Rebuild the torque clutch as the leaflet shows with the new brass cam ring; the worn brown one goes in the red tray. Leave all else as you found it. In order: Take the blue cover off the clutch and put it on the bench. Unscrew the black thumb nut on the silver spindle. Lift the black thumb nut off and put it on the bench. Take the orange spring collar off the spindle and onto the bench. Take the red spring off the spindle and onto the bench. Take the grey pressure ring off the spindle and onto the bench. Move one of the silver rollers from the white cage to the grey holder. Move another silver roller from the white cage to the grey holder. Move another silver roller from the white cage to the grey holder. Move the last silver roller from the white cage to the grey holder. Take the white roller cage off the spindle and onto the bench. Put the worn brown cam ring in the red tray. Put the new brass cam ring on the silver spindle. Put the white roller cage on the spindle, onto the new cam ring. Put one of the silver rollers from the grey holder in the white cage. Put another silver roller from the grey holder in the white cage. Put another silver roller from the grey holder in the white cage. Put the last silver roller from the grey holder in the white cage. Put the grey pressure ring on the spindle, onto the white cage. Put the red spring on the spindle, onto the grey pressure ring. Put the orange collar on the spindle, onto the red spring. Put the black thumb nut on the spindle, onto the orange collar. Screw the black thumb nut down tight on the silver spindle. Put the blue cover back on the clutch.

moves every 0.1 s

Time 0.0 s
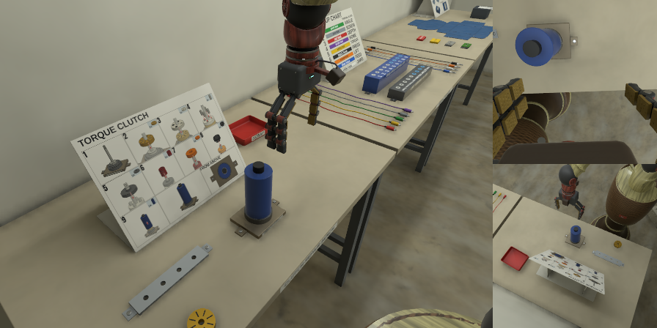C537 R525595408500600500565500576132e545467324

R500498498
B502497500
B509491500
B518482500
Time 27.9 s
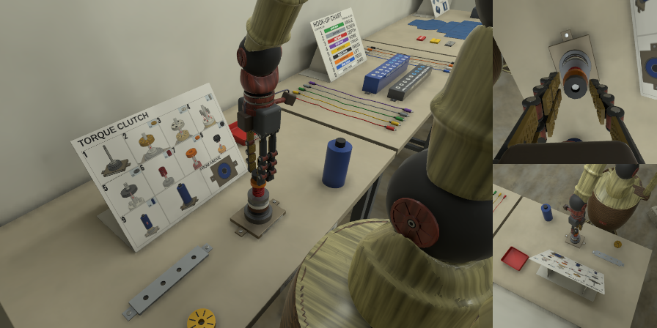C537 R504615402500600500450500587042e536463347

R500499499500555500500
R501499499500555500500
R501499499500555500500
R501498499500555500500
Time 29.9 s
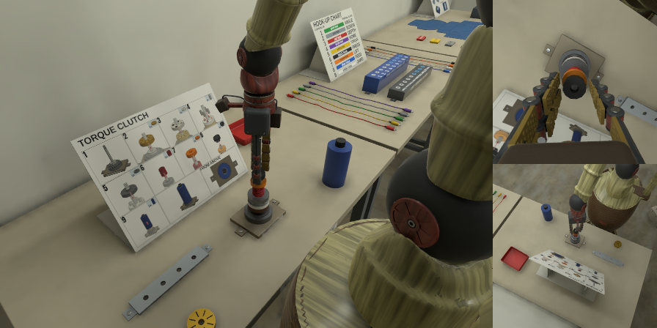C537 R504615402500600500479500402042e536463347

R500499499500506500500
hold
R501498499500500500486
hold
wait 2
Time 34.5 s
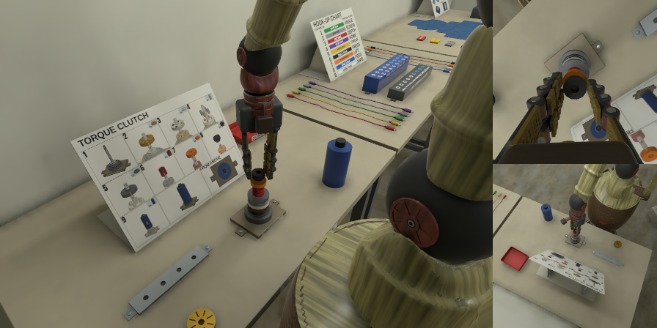C537 R504615402500600500404500474038e536463347

R500498500500509500500
R500498500500523500500
R500499500500538500500
R501499499500549500500
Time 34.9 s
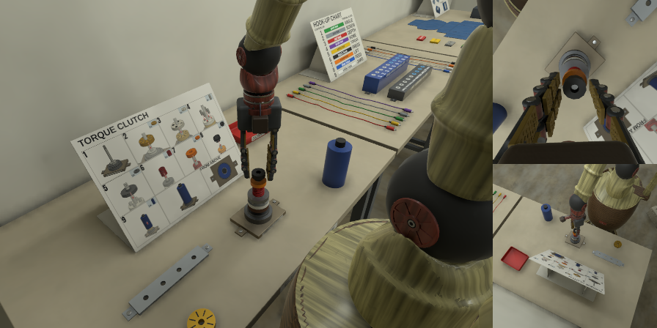C537 R503615402500600500400500504042e536463347

R501499499500554500500
R501498499500555500500
R501498499500555500500
R501498500500555500500
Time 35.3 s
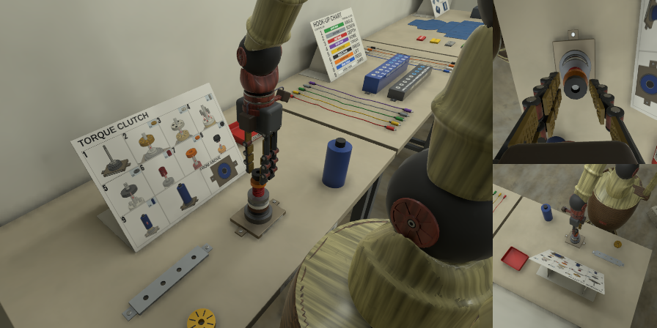C537 R504615402500600500433500574042e536463347

R501499500500555500500
R500499500500555500500
R500499499500555500500
R501498499500556500500
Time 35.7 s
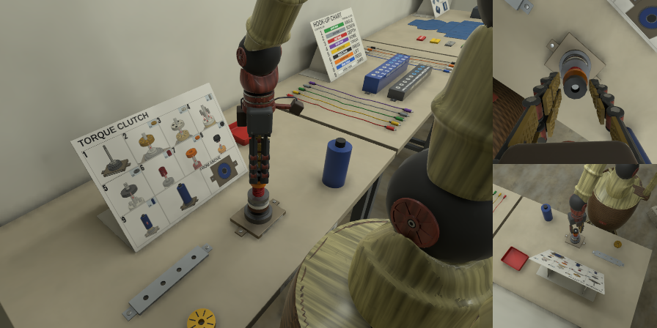C537 R503615402500600500507500600042e536463347

R501498499500556500500
R501499499500555500500
R501499499500555500500
R501499499500555500500
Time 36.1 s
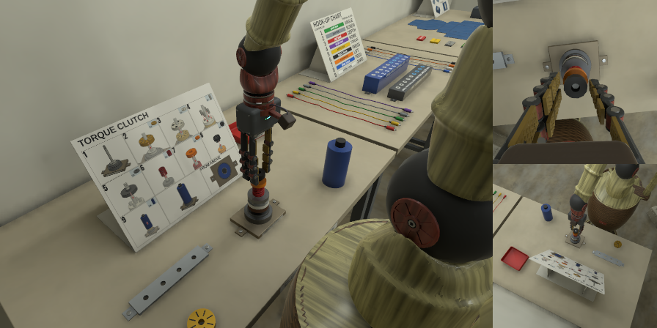C537 R504615402500600500577500563042e536463347

R501498500500555500500
R501498500500555500500
R501499499500555500500
R501499499500555500500
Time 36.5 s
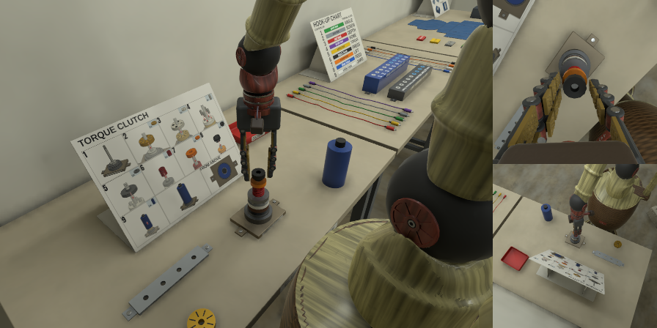C537 R504615402501600500599499488042e536463347

R500499499500555500500
R500498499500555501500
R501498499500555501500
R501498499500555500500
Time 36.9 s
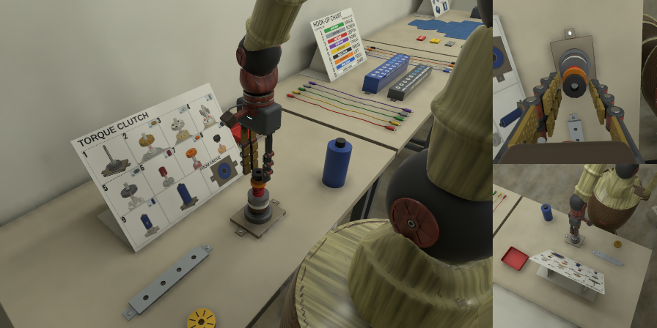C537 R503615402500600500560500420042e536463347

R501499499500555500500
R500499500500553500497
R501499499500544500507
R501498499500532500500
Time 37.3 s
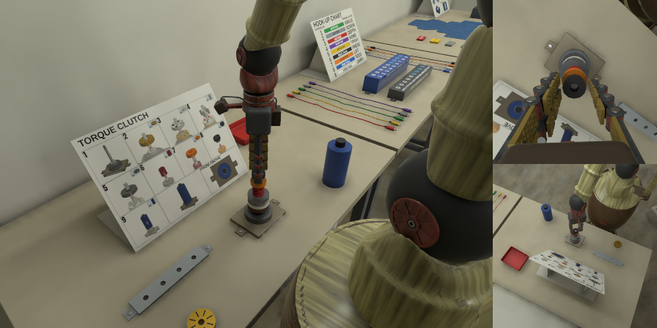C537 R503615402500600500490500400042e536463347

R501499499500517500500
R501499500500506500500
hold
R500498499500500500486
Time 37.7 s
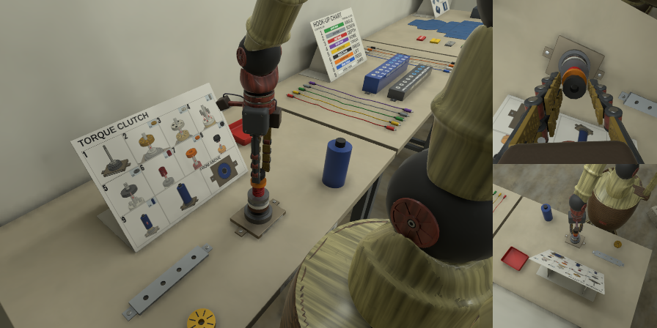C537 R504615402500600499475500403039e536463347

hold
R501498499
hold
hold
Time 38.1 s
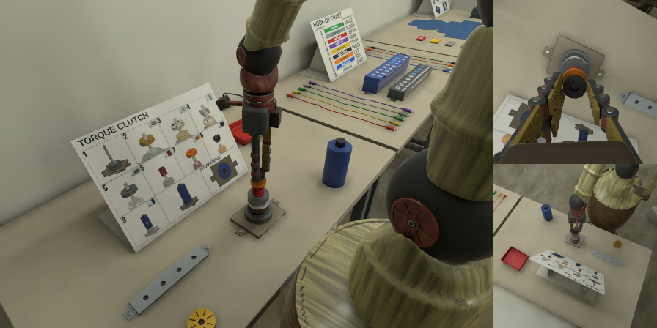C537 R503615402500600500475500403033e536463347

hold
hold
R501499498500500500492
hold
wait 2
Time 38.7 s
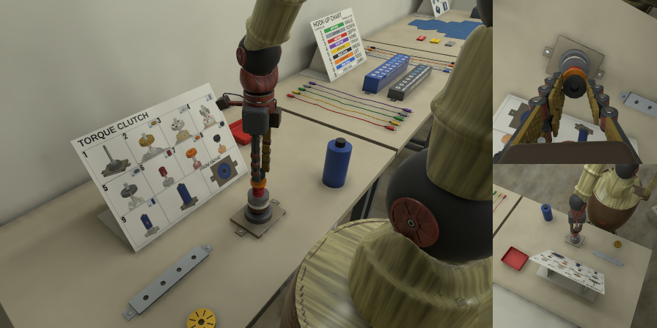C537 R503615402500600500475500403032e536463347

hold
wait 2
R501499499500489500500
R501499499500476500500
R501499498500462500500
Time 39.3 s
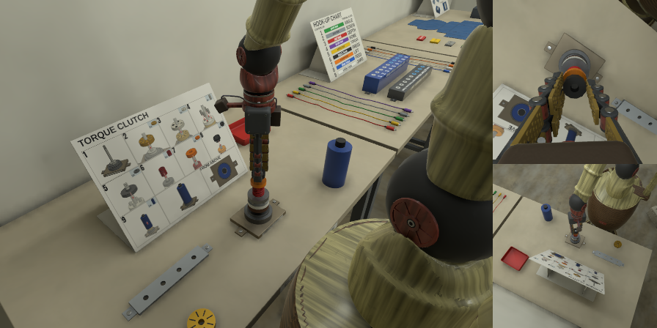C537 R503615402500600500498500400032e536463347

R501499499500451500500
R501499499500446500500
R501499499501445500500
R501499499500445500500
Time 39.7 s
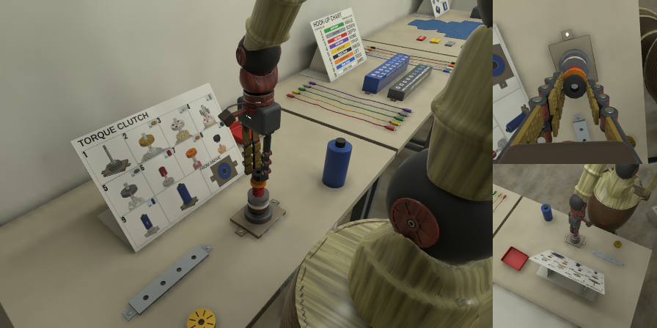C537 R504615402501600500569500428032e536463347

R501499499500445500500
R501499499500445500500
R500499499500445500500
R500499499500445500500
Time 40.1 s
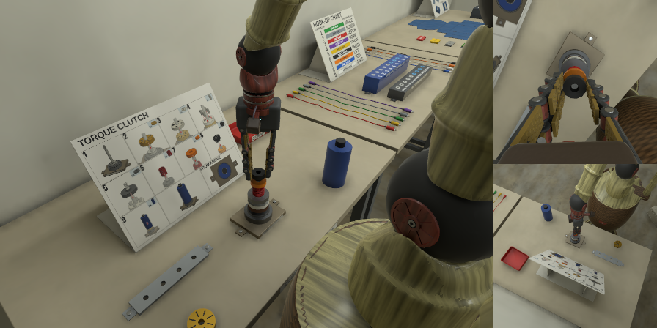C537 R504614402501600500600499499032e536463347

R500499499500445500500
R500499499500445500500
R500499498500445500500
R500499498500445500500
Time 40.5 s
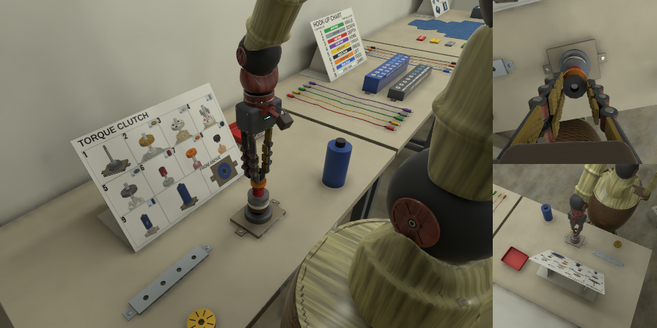C537 R504614402500600500570499572032e536463347

R500499498500445500500
R500499498500445500500
R500499498500445500500
R500499498500445500500
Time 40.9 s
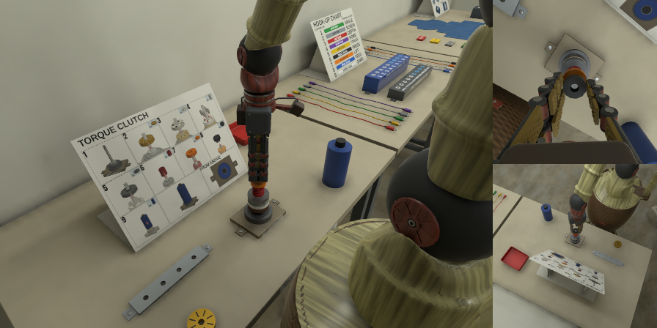C537 R504614402500600500497500600032e536463347

R500499498500445500500
R500499498500445500500
R500499498500445500500
R500499498500445500500
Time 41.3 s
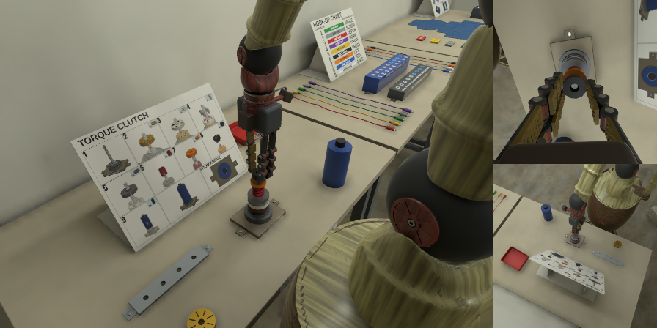C537 R504614402500600500426500567032e536463347

R501499498500445500500
R501499498500445500500
R501499498500447500508
R501499498500456500500
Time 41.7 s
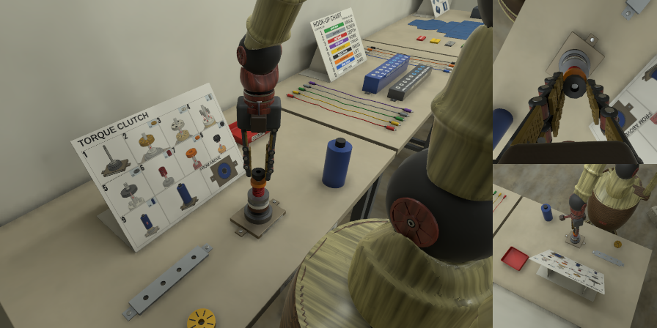C537 R503614402500600500400500496032e536463347

R501499498500468500515
R501499498500482500510
R501499498500494500500
R500498500500509500500
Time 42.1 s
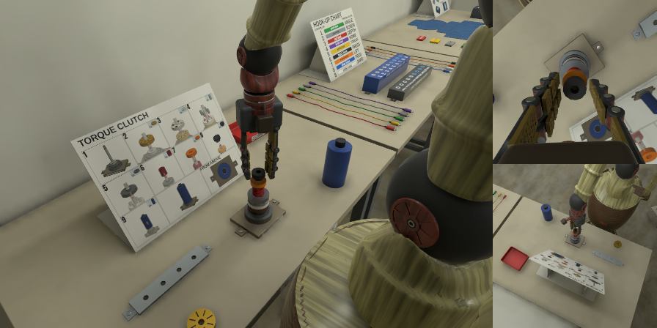C537 R504614402500600499403500475047e536463347

R500498500500523500500
R500499500500538500500
R501499499500549500500
R501499499500554500500
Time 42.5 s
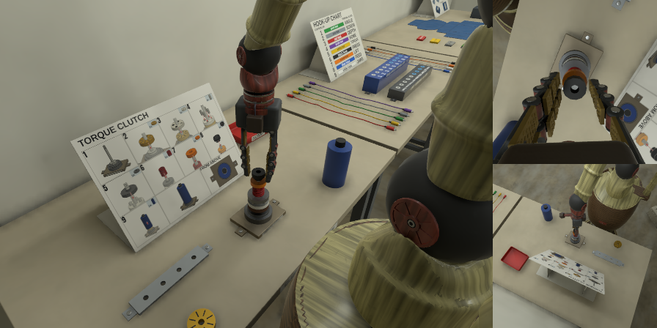C537 R503614402500600499406500533042e536463347

R501498499500555500500
R501498500500555500500
R501498500500555500500
R501499499500555500500
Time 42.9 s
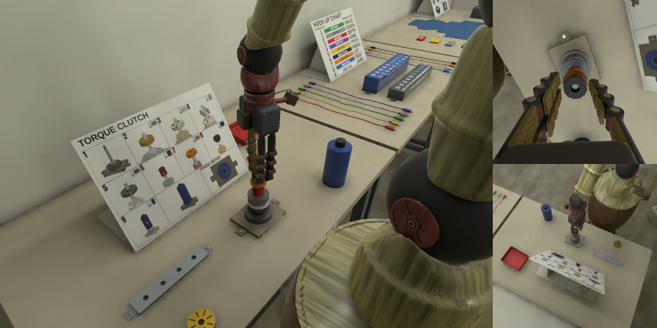C537 R504614402500600500459500591042e536463347

R501499499500555500500
R501499499500555500500
R500498500500556500500
R500498500500556500500
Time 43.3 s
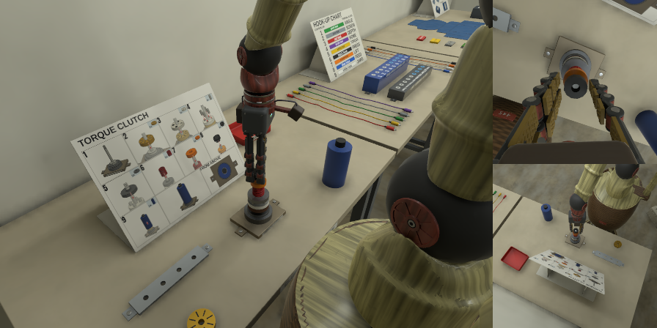C537 R503614402500600500538500593042e536463347

R501499499500555500500
R501499499500555500500
R501499499500555500500
R501498500500555500500
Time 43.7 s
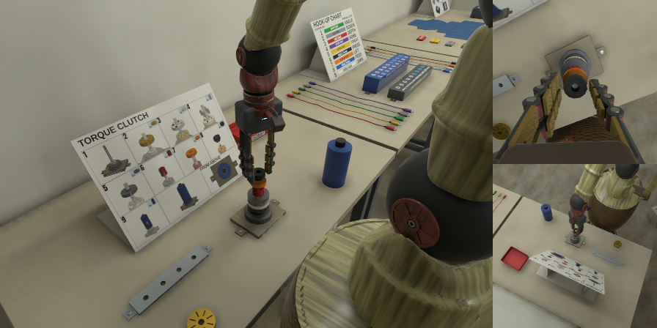C537 R503614402500600500593500537042e536463346

R501498499500555500500
R501498499500555500500
R501499499500555501500
R501499499500555501500
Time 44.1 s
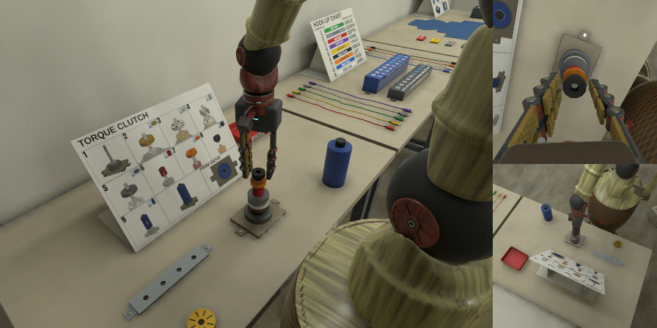C537 R504614402500600500591500458042e536463346

R501499499500555500500
R500498500500555500500
R500498500500555500500
R501499499500555500500
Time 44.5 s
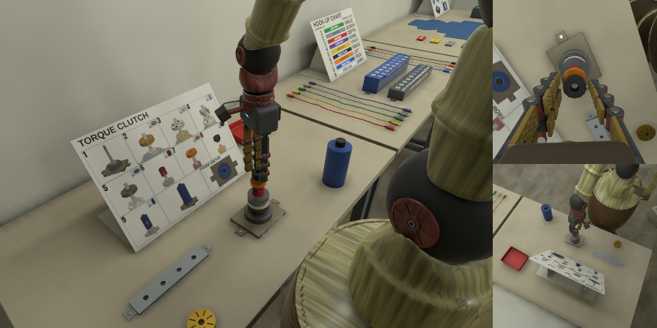C537 R503614402501600500533500406042e536463347

R501499499500553500497
R501499499500544500507
R501498499500532500500
R501499499500518500500
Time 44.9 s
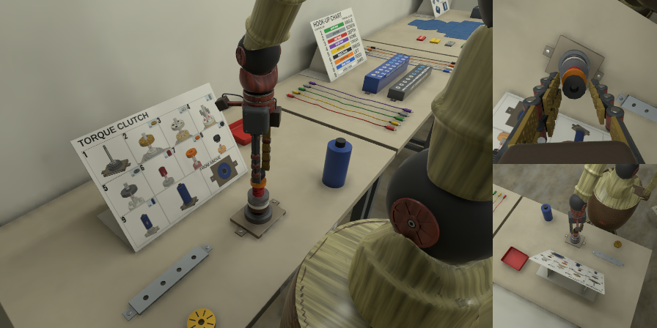C537 R504614402501600500476500403041e536463347

hold
hold
R500498499500499501486
hold
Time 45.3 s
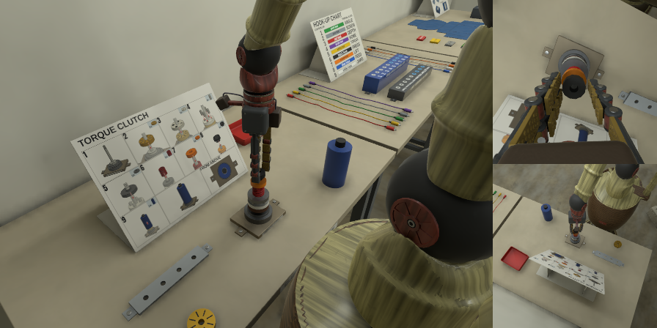C537 R503614402500600499474499403039e536463347

R501498499500500500500
hold
R501499499
hold
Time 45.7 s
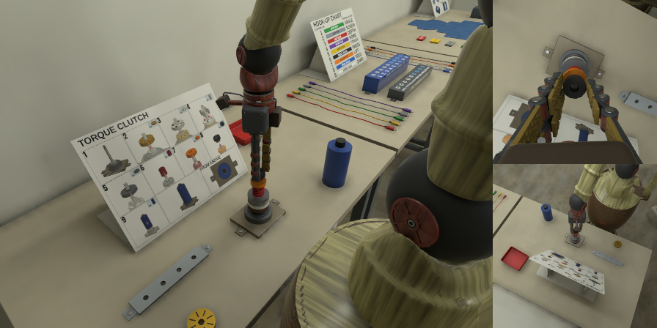C537 R503614402500600500474500403032e536463347

hold
hold
hold
hold
R501499499500489500500
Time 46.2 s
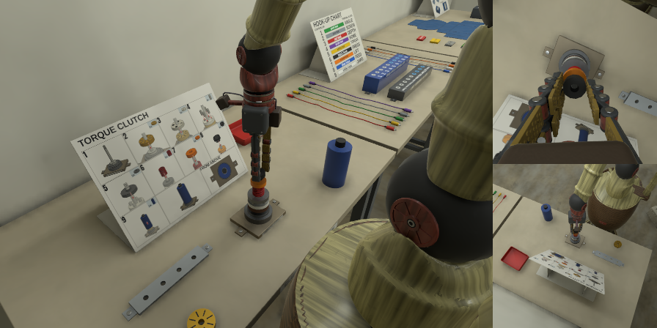C537 R503614402500600500475500403032e536463347

R501499499500477500500
R501499499500464500500
R501499499500454500500
R501499499500448500500
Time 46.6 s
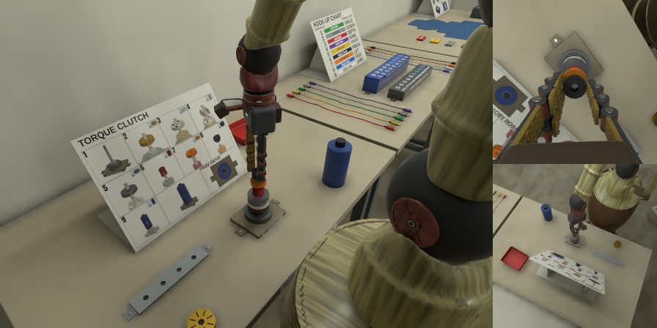C537 R504614402500600500532500405032e536463347

R501499499500447500500
R501499499500448500500
R500499499500448500500
R500499499500447500500
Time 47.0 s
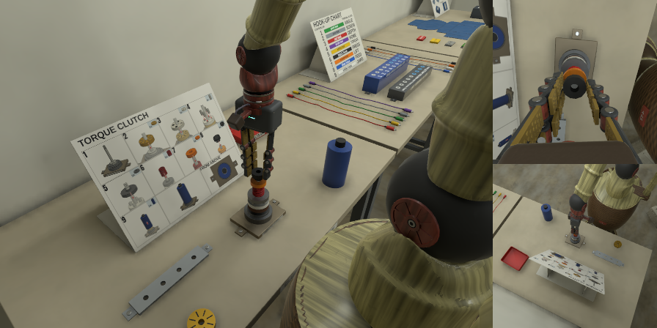C537 R504614402501600500589499454032e536463347

R500499499500447500500
R500499499500448500500
R500499498500448500500
R500499498500447500500
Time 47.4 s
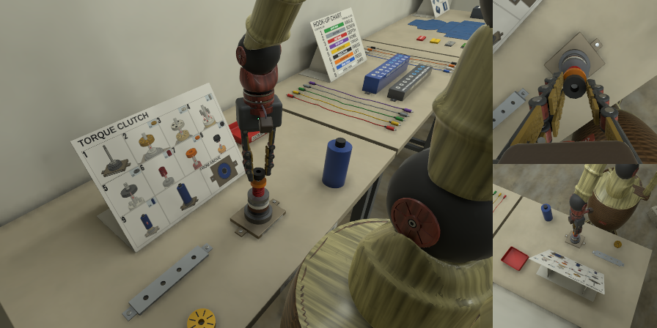C537 R504614402501600500596499528032e536463346

R500499498500447500500
R500499498500447500500
R500499498500448500500
R500499498500448500500
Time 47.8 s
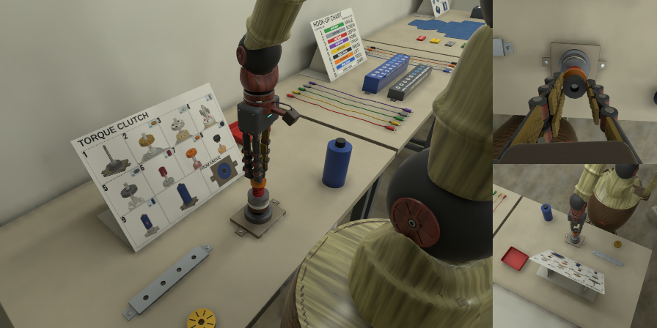C537 R504614402500600500549500587032e536463346

R500499498500448500500
R500499498500447500500
R500499498500447500500
R500499498500447500500
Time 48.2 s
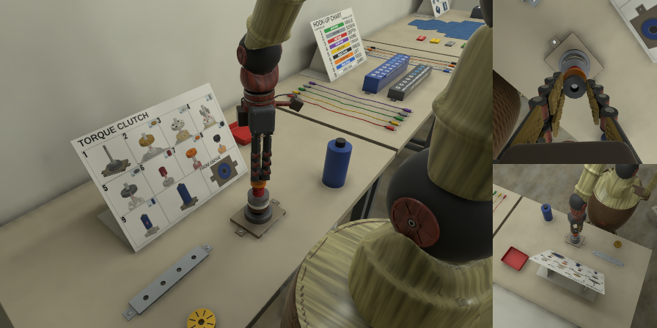C537 R504614402500600500474500597032e536463346

R501499498500448500500
R501499498500448500500
R501499498500448500500
R501499498500447500500
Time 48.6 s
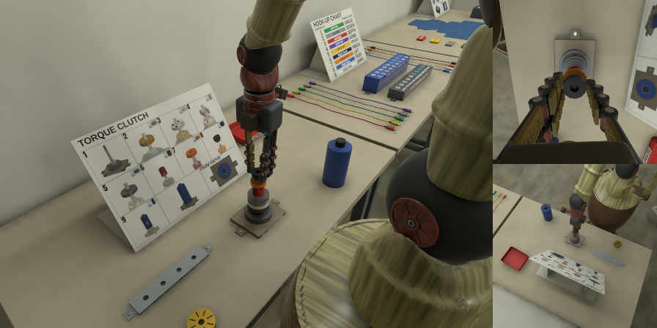C537 R503614402500600500415500552032e536463346

R501499498500449500500
R501499498500458500500
R501499498500470500500
R501497498500484500500
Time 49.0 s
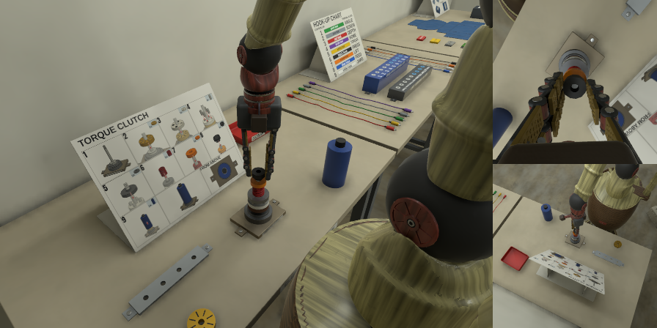C537 R503614402500600500400500500032e536463346

R501496499500494500500
hold
hold
hold
R501492499
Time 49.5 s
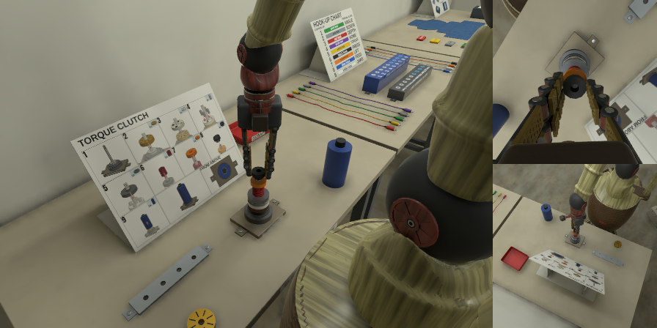C537 R504613402500600500400500497032e537462346

R501485498500501500500
R500480496500504500500
R499482494500508500500
R497493486500513500500
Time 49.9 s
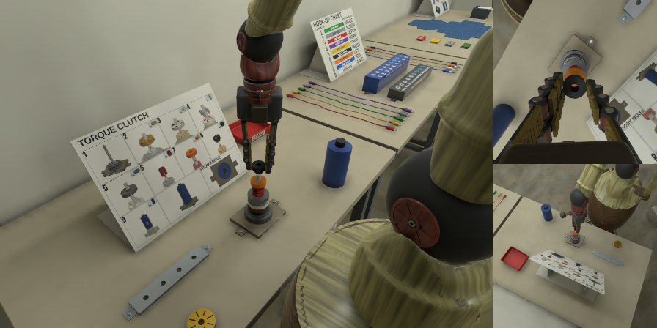C537 R503607401500600500400500503032e539460341

R495507475499517500500
R493521465499518500500
R491528461500518500500
R492534460500518500500
